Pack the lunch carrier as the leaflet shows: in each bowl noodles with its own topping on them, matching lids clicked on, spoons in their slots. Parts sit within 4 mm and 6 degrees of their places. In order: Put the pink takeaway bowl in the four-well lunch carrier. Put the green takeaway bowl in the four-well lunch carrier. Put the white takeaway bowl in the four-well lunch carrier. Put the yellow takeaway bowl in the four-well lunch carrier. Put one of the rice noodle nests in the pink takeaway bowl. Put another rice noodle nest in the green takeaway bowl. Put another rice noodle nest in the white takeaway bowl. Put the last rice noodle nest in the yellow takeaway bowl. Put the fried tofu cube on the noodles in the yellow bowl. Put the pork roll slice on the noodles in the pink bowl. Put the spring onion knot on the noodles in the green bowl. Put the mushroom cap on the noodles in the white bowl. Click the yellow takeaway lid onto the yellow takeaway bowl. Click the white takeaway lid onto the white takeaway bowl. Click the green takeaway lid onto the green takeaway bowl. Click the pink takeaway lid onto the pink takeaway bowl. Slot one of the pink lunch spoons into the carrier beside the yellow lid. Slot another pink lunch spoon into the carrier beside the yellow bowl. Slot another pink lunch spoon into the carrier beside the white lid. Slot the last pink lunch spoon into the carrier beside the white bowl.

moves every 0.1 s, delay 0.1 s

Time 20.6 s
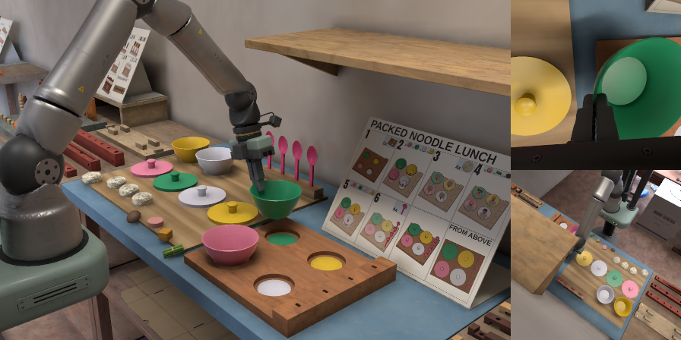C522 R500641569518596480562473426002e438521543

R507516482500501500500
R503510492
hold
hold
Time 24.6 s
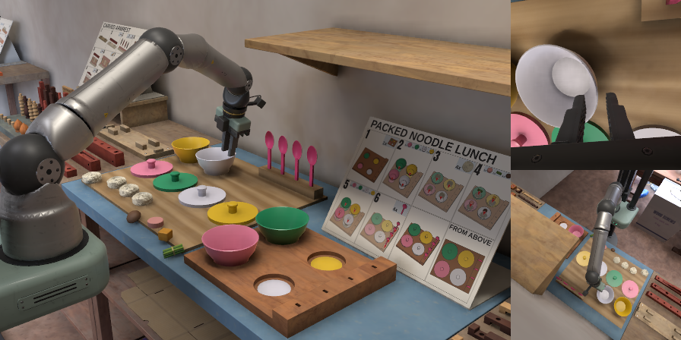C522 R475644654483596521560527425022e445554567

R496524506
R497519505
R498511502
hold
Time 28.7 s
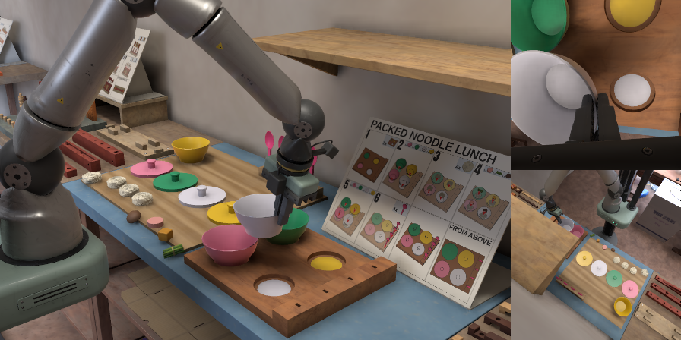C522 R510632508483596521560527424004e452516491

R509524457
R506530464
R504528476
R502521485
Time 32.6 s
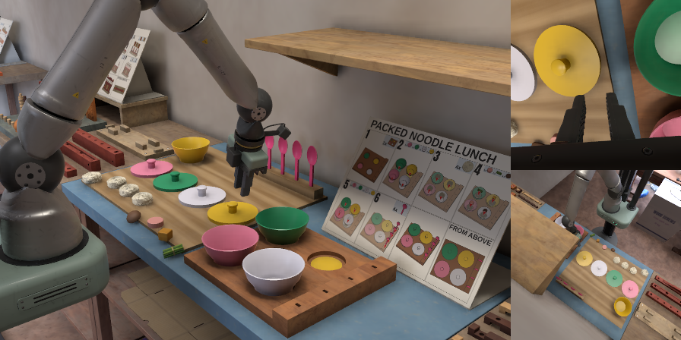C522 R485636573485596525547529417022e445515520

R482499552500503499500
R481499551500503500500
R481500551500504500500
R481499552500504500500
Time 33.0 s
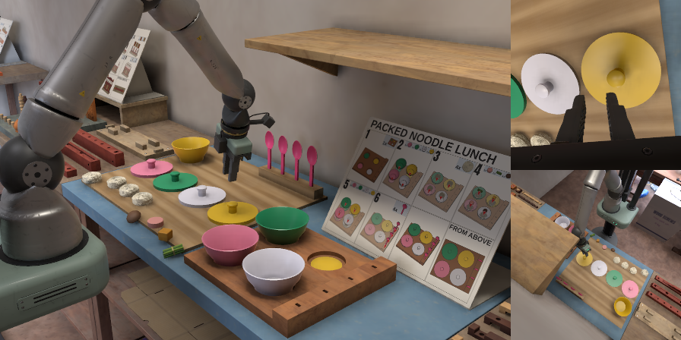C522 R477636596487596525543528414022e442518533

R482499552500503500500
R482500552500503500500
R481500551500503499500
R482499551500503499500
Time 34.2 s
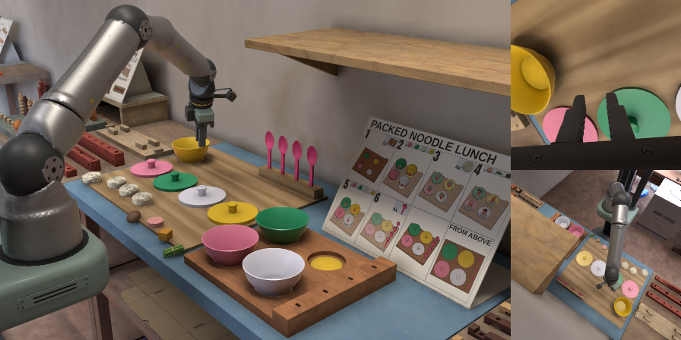C522 R453637665491596525531527409022e427547574

R488513535
R492513523
R497507511
R499503504
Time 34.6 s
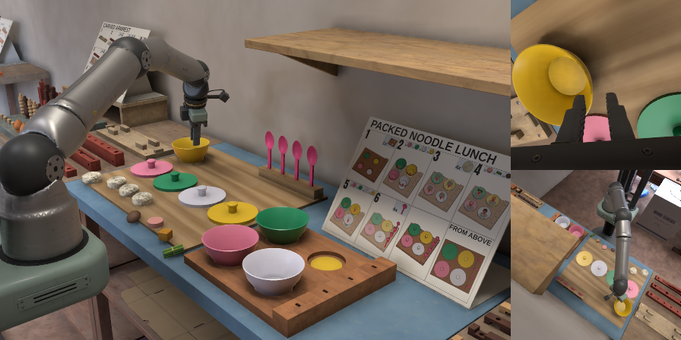C522 R448642678491597525531526408022e425562581

R500500500501500500500
hold
hold
hold
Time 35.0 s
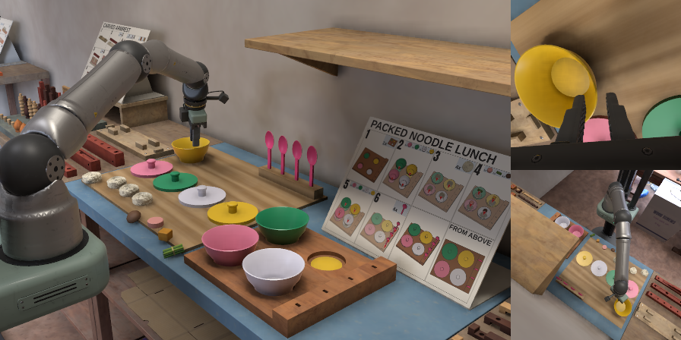C522 R448642678491596525531527409022e425561581

hold
R499511504
R498521508
R498524508
R499519506
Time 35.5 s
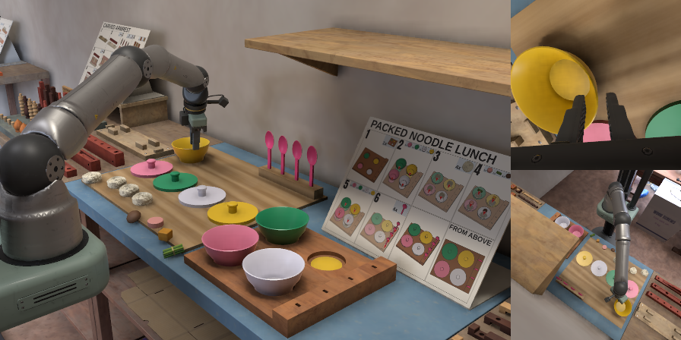C522 R447648681491596525531527409022e425568583

R499511503
hold
hold
R500500500500500500478
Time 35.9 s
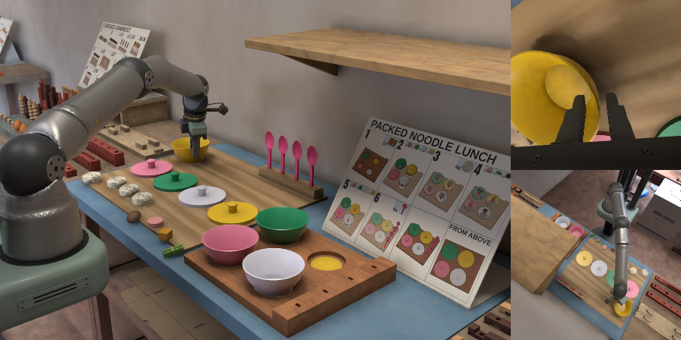C522 R447652682491596525531527409022e425571584

hold
hold
hold
hold
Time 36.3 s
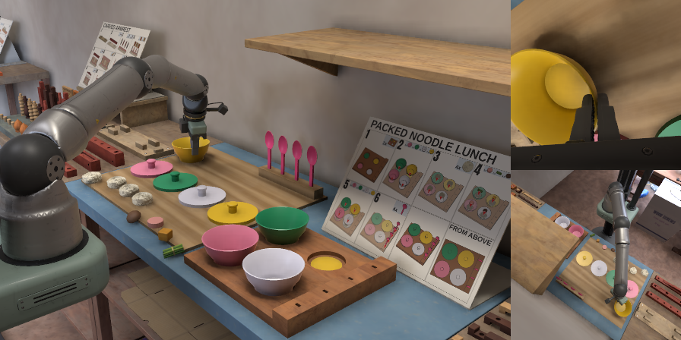C522 R447652682491596526531527409004e425571584

hold
R501490497
R503479492
R508474478
R512477463
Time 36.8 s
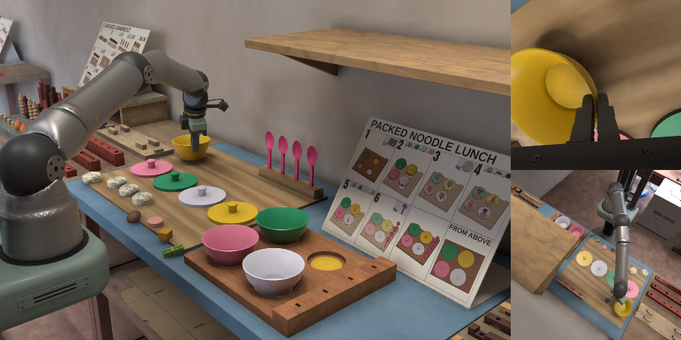C522 R448646679492596526531527409004e425560581

R515483452500499500500
R516489448500498500500
R518493448500498500500
R518495447499497500500
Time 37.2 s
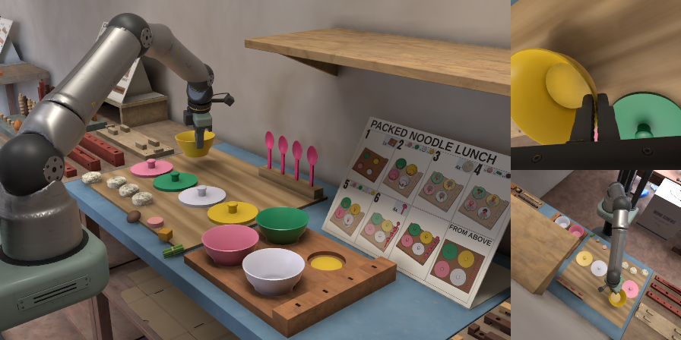C522 R455639658492596526533528410004e430539567

R518496447499497501500
R519496448500497501500
R519496448500496500500
R519497448499496500500
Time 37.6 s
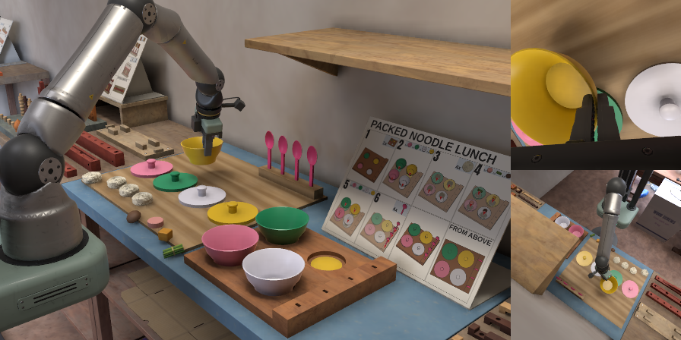C522 R463638634490596526537528411004e436527552

R520496449499497500500
R522496449500497500500
R524494451500496501500
R527493452499496501500
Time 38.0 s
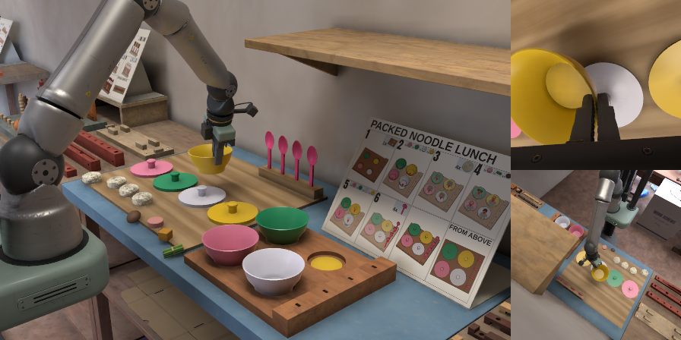C522 R474635609488596525542527414004e441520539

R528492453499497500500
R529492453500497500500
R530492454500497500500
R531494454500497500500
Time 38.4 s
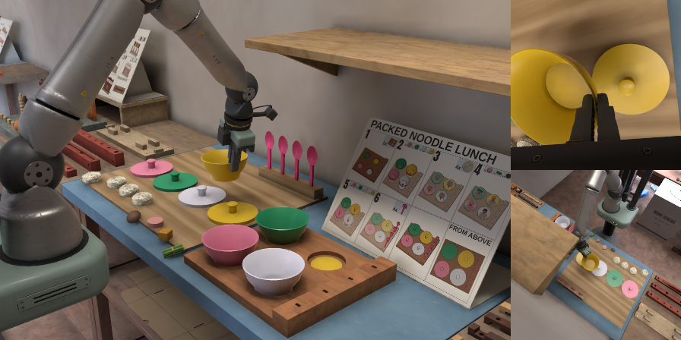C522 R485632590487596524546527415004e445516526

R532494455500496500500
R533496454500496500500
R533498455500497500500
R533500455500497500500
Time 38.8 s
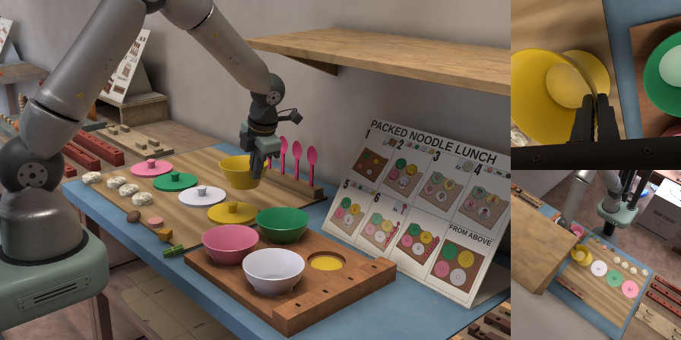C522 R499630570486596523551527418004e450516516

R533500456500497500500
R533500456500497500500
R534500456500497500500
R534500456500497500500
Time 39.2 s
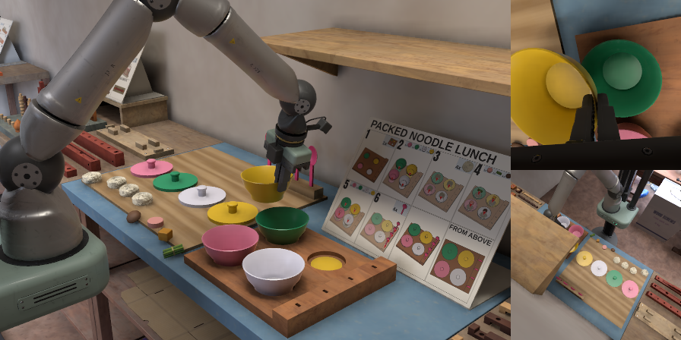C522 R514630550485596523555528421004e457520508

R534501456500497500500
R534501456500497499500
R535505457500497499500
R534510460500498500500
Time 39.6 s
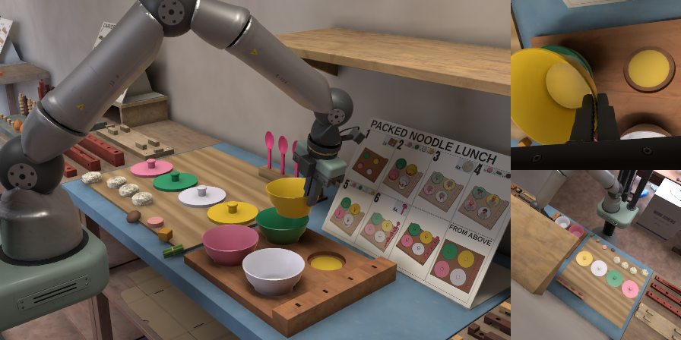C522 R529630530484596522559527424004e465527500

R529523465
R522533471
R515532479500499499500
R509523487
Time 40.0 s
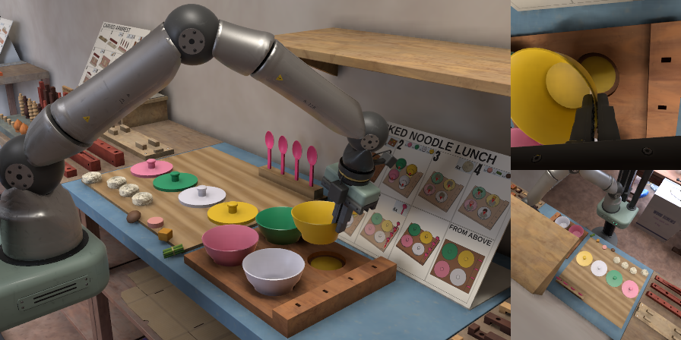C522 R541643515483596522560528425004e474539494

R503512494
hold
hold
hold
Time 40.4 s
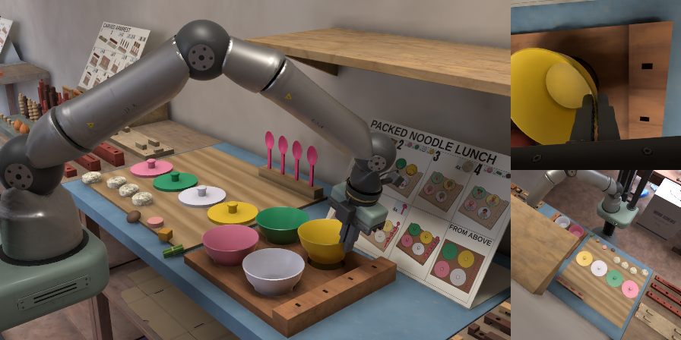C522 R542646513484596522560527425004e475541494

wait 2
R501510500501500501500
R501519499502500502500
R501516498
R500506499501500500514
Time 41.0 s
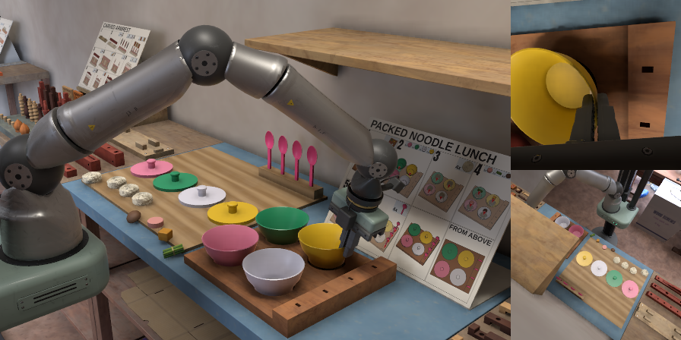C522 R542651513482596523560530426004e478545493

hold
hold
hold
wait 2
R502490497
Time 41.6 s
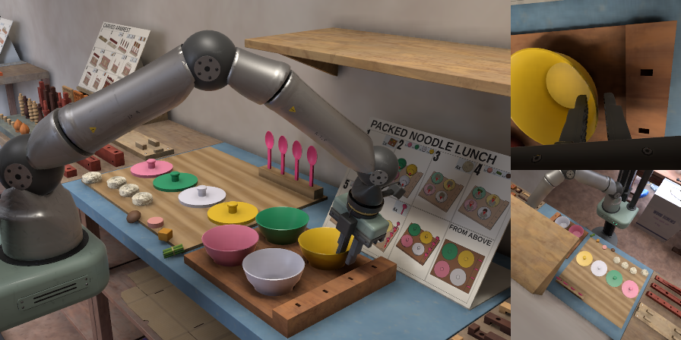C522 R542652513482595524560530426018e478545493

R503479496
R498474499
R491474505
R477481516499499500500
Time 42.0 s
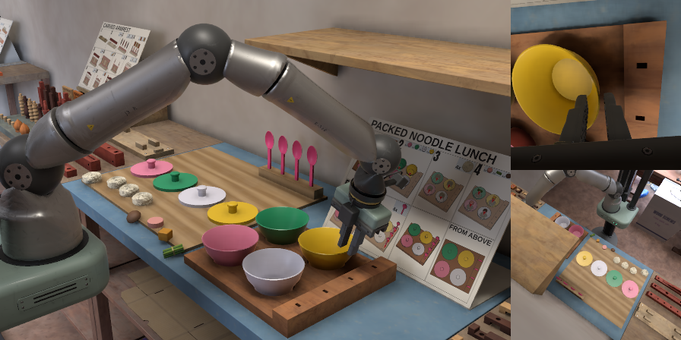C522 R542643513482595524560530426018e474539493

R465488527499497499540
R459494532499496499540
R458498532498495499540
R458501533498493499514
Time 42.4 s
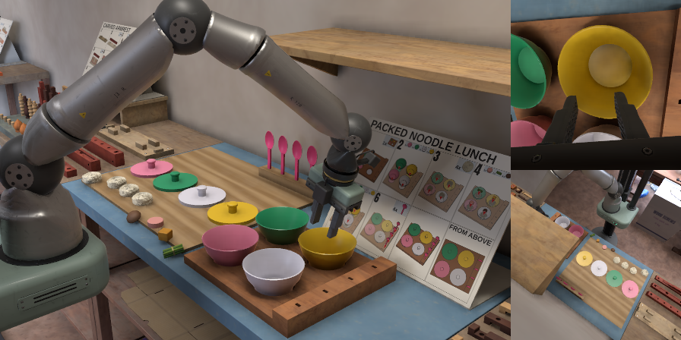C522 R526638524483596521564528428065e464526499

R458502533498492498500
R458502532497492498500
R457501533497492498500
R458501533498492498500
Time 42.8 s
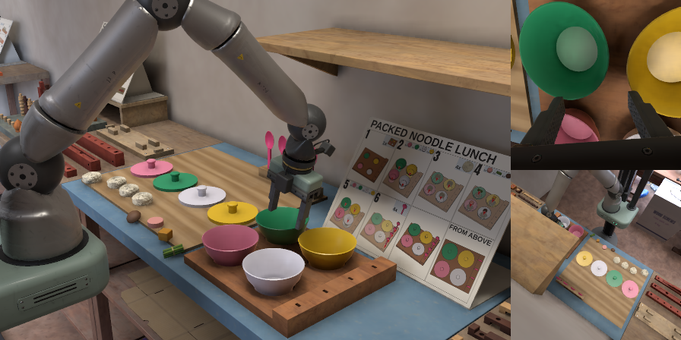C522 R505639541484598515574522436070e455519507

R458501532498492498500
R458501532498492497500
R458501533498492497500
R458502533498492498500
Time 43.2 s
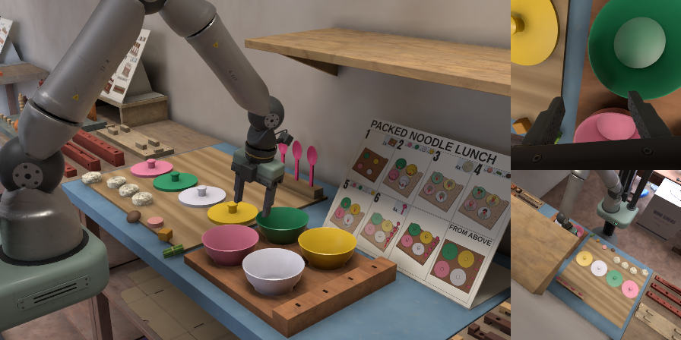C522 R489640553487599511581517444070e446514515

R458502533498491498500
R458501532498491497500
R458501532498492497500
R459502533498492497500
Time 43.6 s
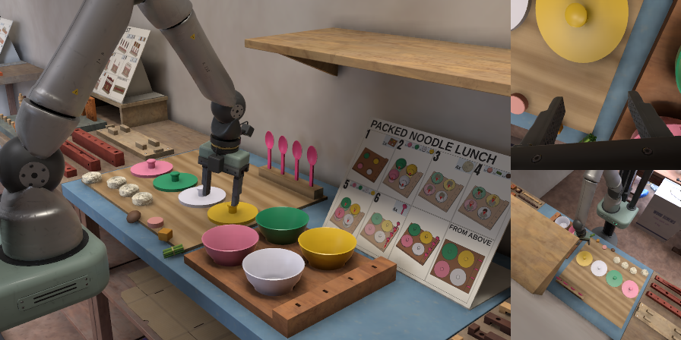C522 R470641568490599506588512455070e438511524

R459502533499492497500
R458502533499492497500
R459502533499492497500
R459502533499492497500
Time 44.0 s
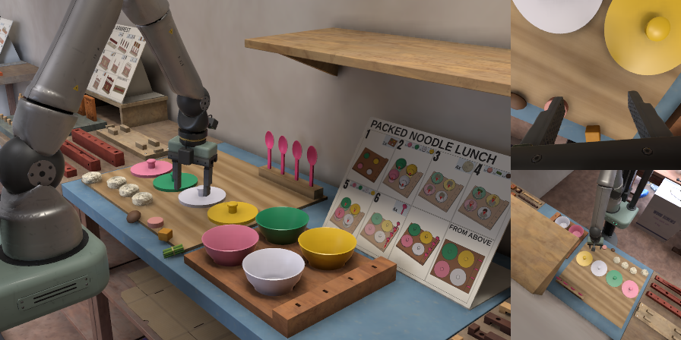C522 R450642585495600502594506467070e429511534

R459502533499492497500
R459503533499493497500
R459506533499494498500
R460510531500496498500
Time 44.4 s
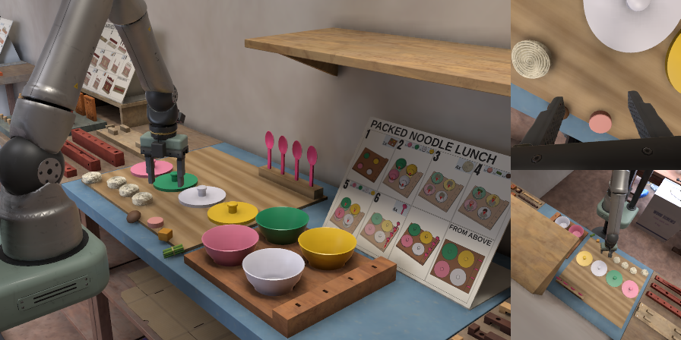C522 R434643598499600500597501476070e420514544

R463514529500497499500
R472515522
R484515513
R493509506
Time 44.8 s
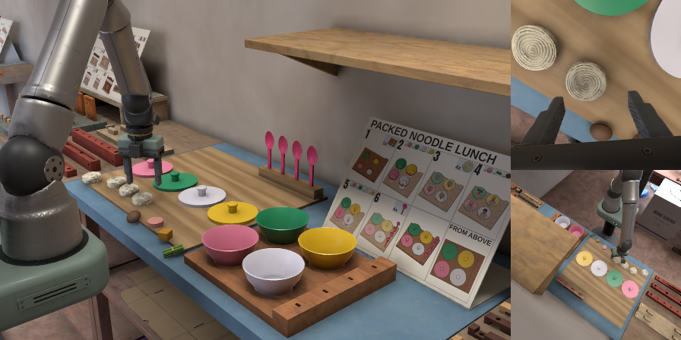C522 R420649609500600500598500480070e415519554

R498503502
hold
hold
R500508500
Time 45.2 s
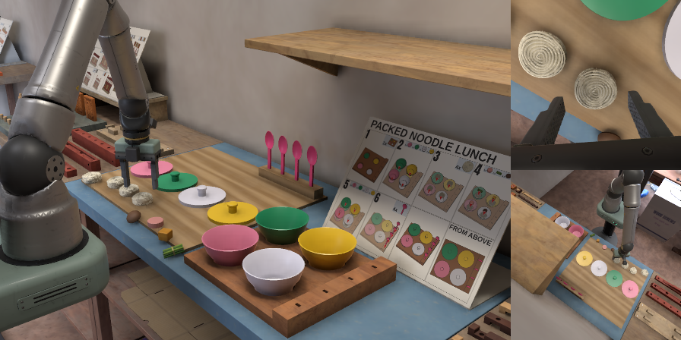C522 R418650610500600500598500480070e415520555

R500516500
R500518501
R499515500
R499509500
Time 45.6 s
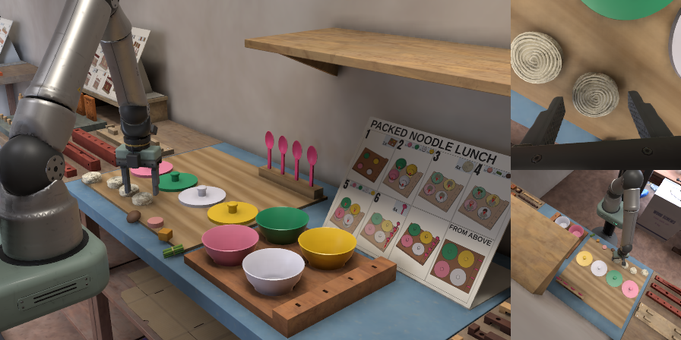C522 R418657610500600500598500480070e415524559

hold
hold
R501499500501500499478
hold
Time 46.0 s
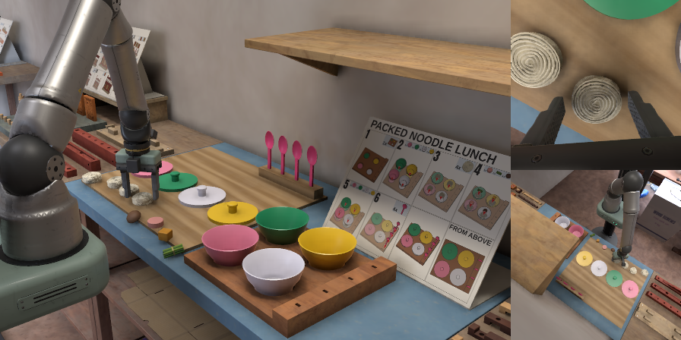C522 R418658610500600500598500480070e415524560

R500500500500500500500
hold
hold
hold
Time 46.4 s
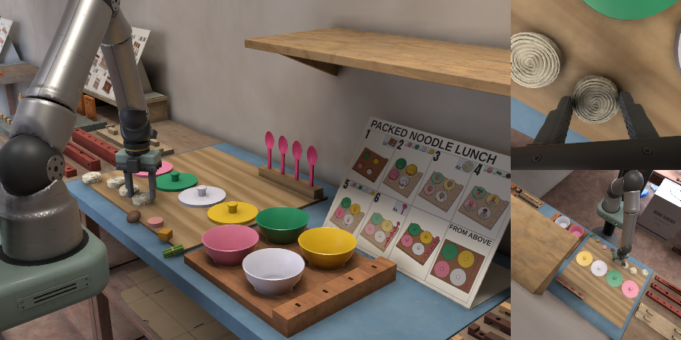C522 R418658610500600500598500480052e415524560

R501490498
R504480495
R512475485500502500500
R521476473500504500500
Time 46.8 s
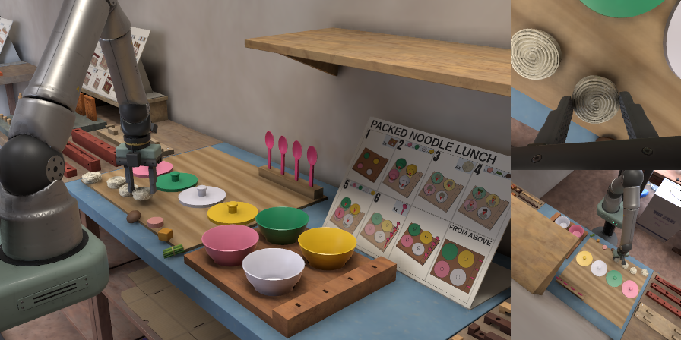C522 R422650605500600501598500478052e415519554

R528481465500506500500
R531487462499509500500
R532490461499511500500
R532491460500511500500
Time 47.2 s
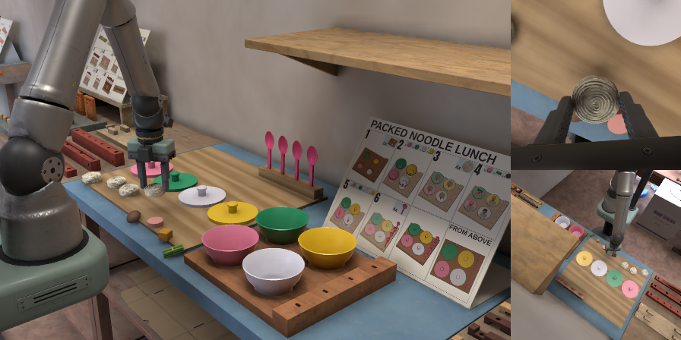C522 R436644588500600501593500464052e419511540

R532493459500512500500
R532494459499512500500
R532493460499512500500
R532493460500512500500
